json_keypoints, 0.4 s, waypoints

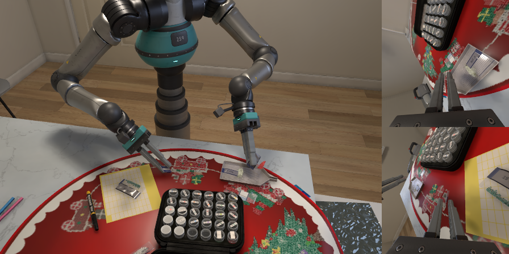R 362 -237 28, 64 41 -65, -20 -73 -66, 13. L 526 -41 73, 68 -33 -66, -68 4 -73, 7. Camera 970 -541 694, -66 44 -61, 55 83 -1
{"right": {"points": [284.6, -286.1, 106.3, 364.8, -225.0, 39.2, 358.3, -249.1, 17.6]}, "left": {"points": [444.0, -1.4, 151.6, 516.4, -40.0, 63.0, 535.0, -41.0, 82.8]}}

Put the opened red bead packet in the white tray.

{"right": {"points": [278.4, -290.2, 113.6, 358.6, -229.0, 46.5, 352.0, -253.2, 24.8]}, "left": {"points": [442.9, 3.2, 145.1, 516.9, -39.6, 59.9, 534.0, -39.8, 78.6]}}
